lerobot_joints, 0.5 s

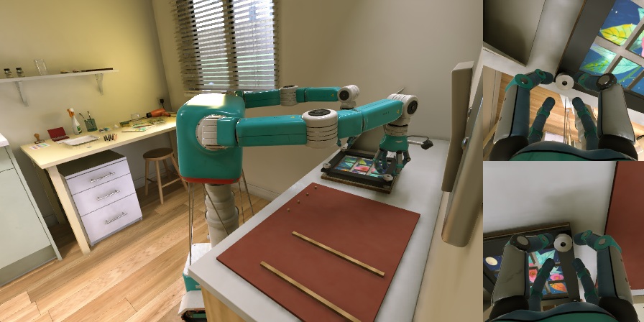R joints 92 42 -69 50 90 -95 -152, 633 -273 88, -1 0 -100, -100 2 1, 42, tips 0 -28 123, 28 0 123, 0 28 123, -28 0 123. L joints 101 15 -72 42 -89 94 -12, 590 26 87, 0 1 -100, 51 -86 0, 42, tips 0 28 123, 28 0 123, 0 -27 123, -28 0 123. Torso joints 286. Base. Camera 177 -1037 472, -5 92 -38, 100 2 -8
{"right_j1.pos": 91.9, "right_j2.pos": 42.4, "right_j3.pos": -68.8, "right_j4.pos": 49.6, "right_j5.pos": 90.1, "right_j6.pos": -95.1, "right_j7.pos": -152.4, "right_grip.pos": 33, "right_thumb_x.pos": 0.0, "right_thumb_y.pos": -27.7, "right_thumb_z.pos": 123.1, "right_index_x.pos": 27.6, "right_index_y.pos": 0.0, "right_index_z.pos": 123.3, "right_middle_x.pos": 0.0, "right_middle_y.pos": 27.6, "right_middle_z.pos": 123.1, "right_ring_x.pos": -27.5, "right_ring_y.pos": 0.0, "right_ring_z.pos": 123.0, "left_j1.pos": 101.2, "left_j2.pos": 15.0, "left_j3.pos": -71.6, "left_j4.pos": 42.2, "left_j5.pos": -88.9, "left_j6.pos": 93.6, "left_j7.pos": -11.7, "left_grip.pos": 33, "left_thumb_x.pos": 0.0, "left_thumb_y.pos": 27.7, "left_thumb_z.pos": 123.4, "left_index_x.pos": 27.6, "left_index_y.pos": 0.0, "left_index_z.pos": 123.1, "left_middle_x.pos": 0.0, "left_middle_y.pos": -27.2, "left_middle_z.pos": 123.1, "left_ring_x.pos": -27.7, "left_ring_y.pos": 0.0, "left_ring_z.pos": 123.2, "t1.pos": 285.8, "forward.pos": 0.0, "left.pos": 0.0, "turn_left.pos": 0.0}

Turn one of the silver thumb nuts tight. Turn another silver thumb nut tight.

{"right_j1.pos": 89.6, "right_j2.pos": 42.6, "right_j3.pos": -68.4, "right_j4.pos": 51.4, "right_j5.pos": 89.2, "right_j6.pos": -93.0, "right_j7.pos": -163.0, "right_grip.pos": 30, "right_thumb_x.pos": 0.0, "right_thumb_y.pos": -23.6, "right_thumb_z.pos": 123.1, "right_index_x.pos": 22.6, "right_index_y.pos": 0.0, "right_index_z.pos": 123.3, "right_middle_x.pos": 0.0, "right_middle_y.pos": 23.6, "right_middle_z.pos": 123.1, "right_ring_x.pos": -23.5, "right_ring_y.pos": 0.0, "right_ring_z.pos": 123.0, "left_j1.pos": 99.4, "left_j2.pos": 14.7, "left_j3.pos": -72.1, "left_j4.pos": 42.9, "left_j5.pos": -89.4, "left_j6.pos": 91.9, "left_j7.pos": -10.0, "left_grip.pos": 29, "left_thumb_x.pos": 0.0, "left_thumb_y.pos": 22.7, "left_thumb_z.pos": 123.4, "left_index_x.pos": 23.6, "left_index_y.pos": 0.0, "left_index_z.pos": 123.1, "left_middle_x.pos": 0.0, "left_middle_y.pos": -23.2, "left_middle_z.pos": 123.1, "left_ring_x.pos": -23.7, "left_ring_y.pos": 0.0, "left_ring_z.pos": 123.2, "t1.pos": 285.8, "forward.pos": 0.0, "left.pos": 0.0, "turn_left.pos": 0.0}
